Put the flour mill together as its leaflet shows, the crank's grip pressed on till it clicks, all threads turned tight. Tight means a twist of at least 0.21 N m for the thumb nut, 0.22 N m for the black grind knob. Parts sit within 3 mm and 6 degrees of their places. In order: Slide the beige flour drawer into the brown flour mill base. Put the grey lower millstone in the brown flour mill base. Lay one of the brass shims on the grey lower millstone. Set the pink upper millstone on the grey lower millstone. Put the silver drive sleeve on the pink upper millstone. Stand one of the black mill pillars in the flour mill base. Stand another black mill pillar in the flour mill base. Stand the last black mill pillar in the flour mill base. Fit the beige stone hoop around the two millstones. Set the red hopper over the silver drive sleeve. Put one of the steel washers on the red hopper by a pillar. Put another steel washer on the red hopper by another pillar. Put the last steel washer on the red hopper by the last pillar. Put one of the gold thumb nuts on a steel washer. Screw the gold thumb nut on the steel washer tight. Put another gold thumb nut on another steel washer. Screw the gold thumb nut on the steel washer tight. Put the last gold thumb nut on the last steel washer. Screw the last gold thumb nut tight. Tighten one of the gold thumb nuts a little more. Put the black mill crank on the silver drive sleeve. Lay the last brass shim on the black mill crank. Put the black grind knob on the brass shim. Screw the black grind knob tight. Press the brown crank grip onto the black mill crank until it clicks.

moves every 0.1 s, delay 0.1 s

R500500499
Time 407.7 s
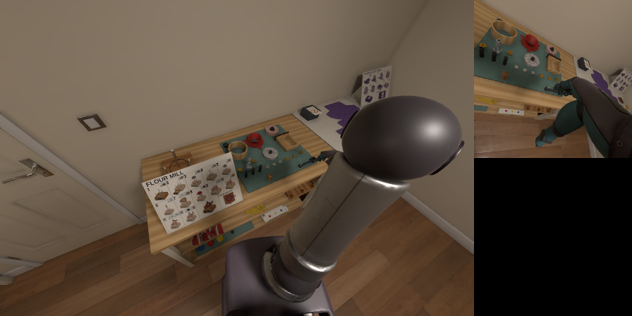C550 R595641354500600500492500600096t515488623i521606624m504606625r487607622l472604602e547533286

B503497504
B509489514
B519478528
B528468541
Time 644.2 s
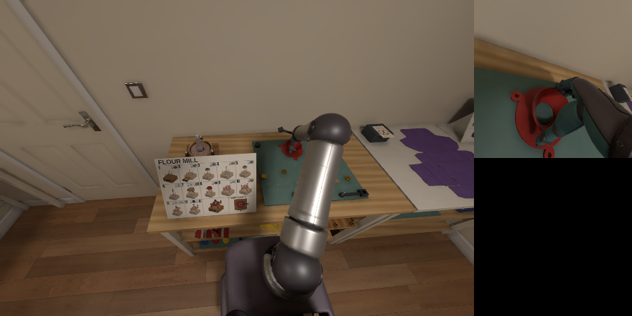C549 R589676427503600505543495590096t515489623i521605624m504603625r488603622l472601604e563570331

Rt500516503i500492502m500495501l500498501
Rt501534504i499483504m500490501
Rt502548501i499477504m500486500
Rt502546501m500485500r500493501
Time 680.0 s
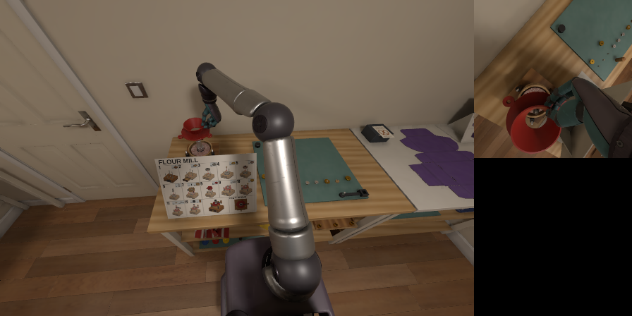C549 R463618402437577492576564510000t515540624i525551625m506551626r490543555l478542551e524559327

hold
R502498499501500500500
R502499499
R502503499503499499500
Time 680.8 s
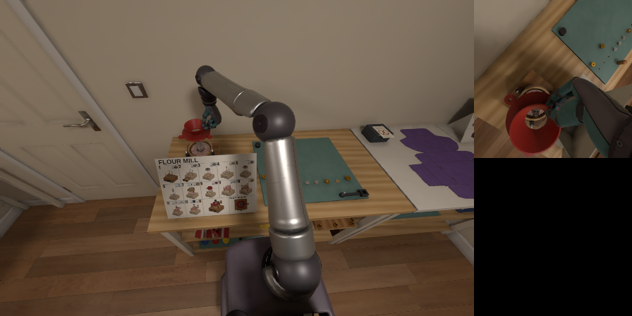C549 R463621403439579493577562514000t515540624i523552625m506550625r490543555l478542551e524558326

R501529499
R501530499
R502529499
R503527499e502508507
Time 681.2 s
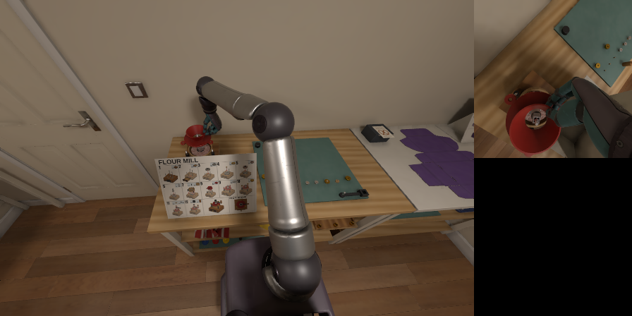C549 R463630403440579494578560516000t515540624i523552625m506550625r490543555l478542551e524559327

R502523499e503508507
R502515499
hold
hold
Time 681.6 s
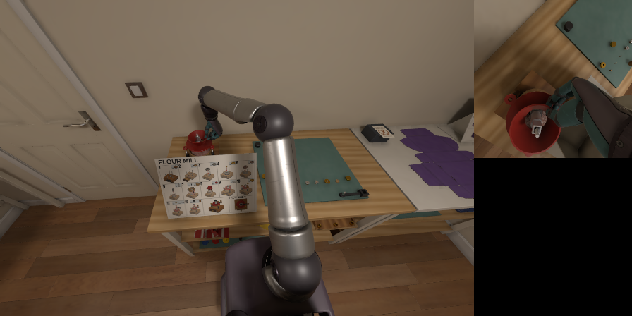C549 R463639403440580494578560516000t515540624i523552625m506550625r490543555l478542551e524561328

hold
hold
R501499499501499501500
R500501499502498500500
R500502499
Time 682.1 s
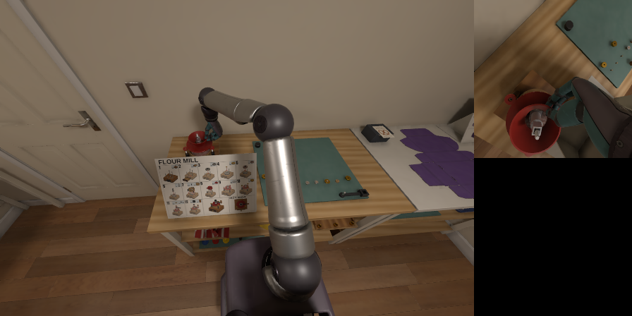C549 R463639403440579494578560516000t515540624i523552625m506550625r490543555l478542551e525561328

R500503499501498500500
R501504499
R501504499
R501504499
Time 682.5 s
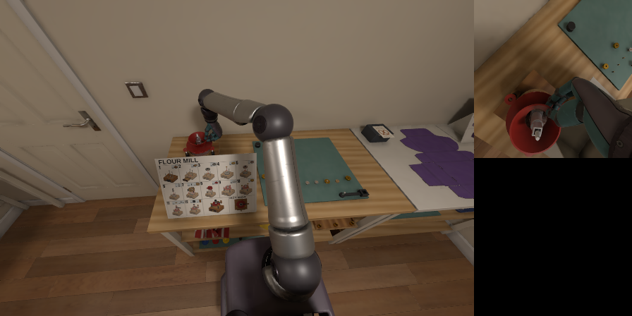C549 R463641403440580494578560519000t515540624i523552625m506550625r490543555l478542551e524561329

R501504499
R501504499
R502505499
R502505499
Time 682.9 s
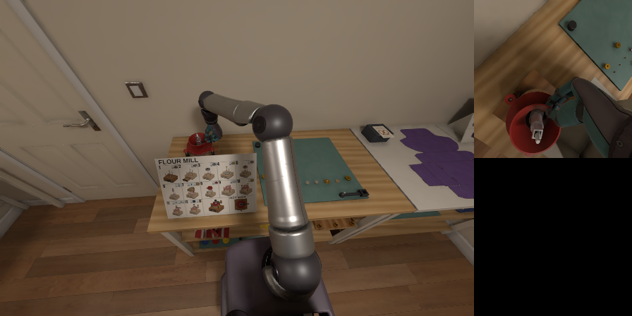C549 R463643403440580494578560519000t515540624i523552625m506550625r490543555l478542551e524562329

R502505499
R502505499
R501505499
R501505499
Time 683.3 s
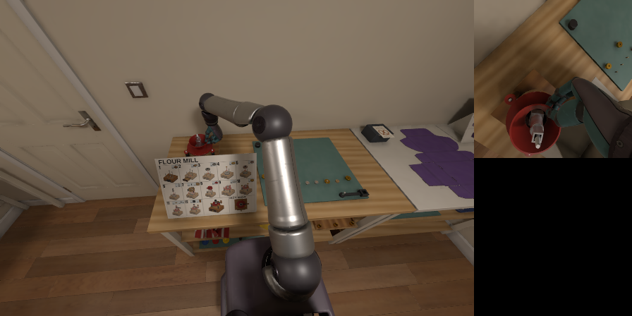C549 R463645403440580494578560519000t515540624i523552625m506550625r490543555l478542551e524563329

R501505499
R501504499
hold
hold
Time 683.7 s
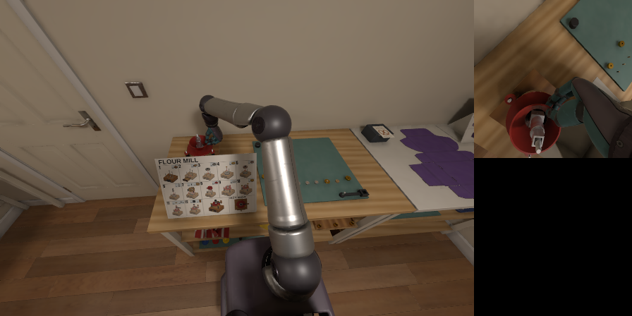C549 R463647403440580494578560519000t515540624i523552625m506550625r490543555l478542551e524563330

hold
R502500499t502522491i498491496m499488493
Rt499500500i500499500m500499500
Rt500498500i500502500m500502500
R501500498500500500500t501496500i500504500m501505500
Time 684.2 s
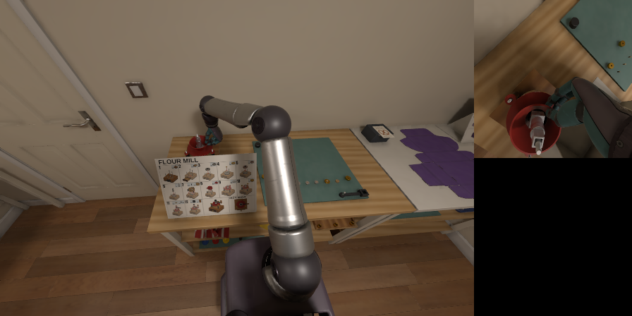C549 R463647403440580494578560519000t515539624i523552625m505550625r490543555l478542551e524563330

Rt501491499i500512500m501515500r500499502l500499501
Rt500486499i500515500m501517500r500498506l501497503
Rt500491500i500511500m500512500r500499504l500499504
Rt499496500m500505500r500498504l500499503
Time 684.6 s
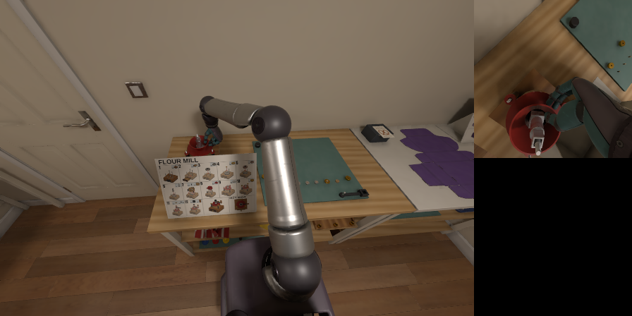C549 R463648403440580494578560519018t516530624i523562625m506563625r490542558l478541552e524563330

Rr500499505l500500506
hold
R503495500r500500504
R506490500
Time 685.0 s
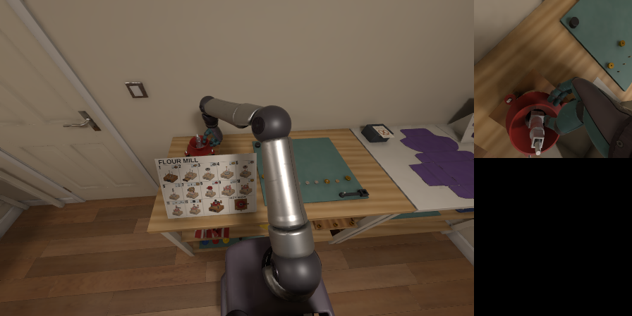C549 R463648403440580494578560519027t515526624i523568625m506567625r490540564l478539558e524563330

R507481500
R506472499
R504469499
R502472499
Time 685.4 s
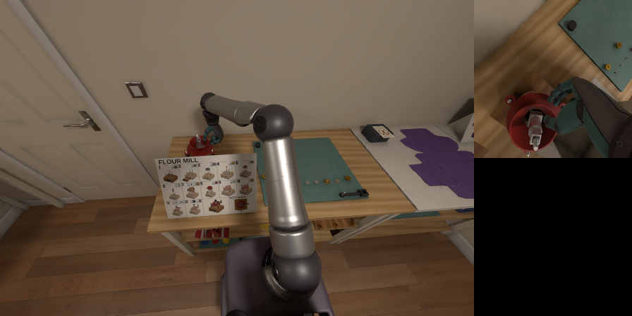C549 R464643403440580494578560519027t515526624i523568625m506567625r490540566l478540559e525561329

R501479499
hold
hold
hold
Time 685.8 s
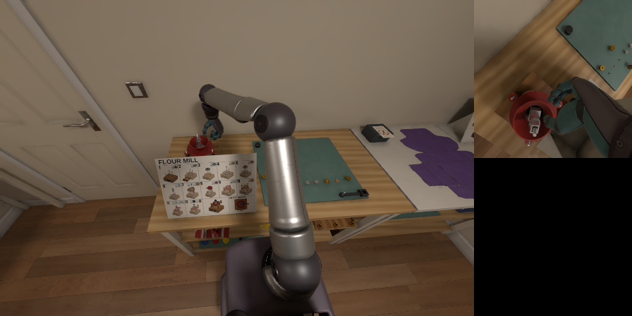C549 R465636403440580494578560519027t515526624i523568625m506567625r490540566l478540559e525560327

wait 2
Rt500496501i500505502m500496498
Rt500485503i498518503m499484486
Rt500472501i496528501m499479470
Rt500468498i493531497m500481458
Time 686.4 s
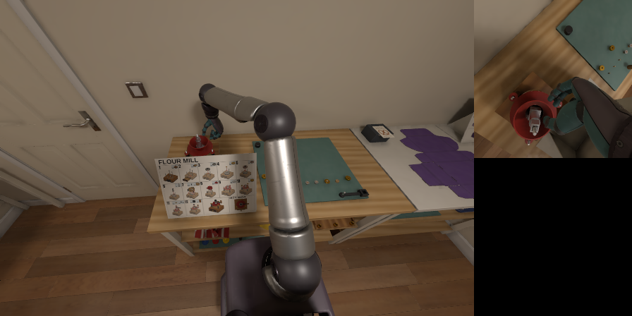C549 R464635403440580494578560519032t515521625i523574627m506562622r490540566l478540559e525559327

Rt501476497i494521496m501492465
Ri496511497m501497483
Rm500499494
Rm500500496
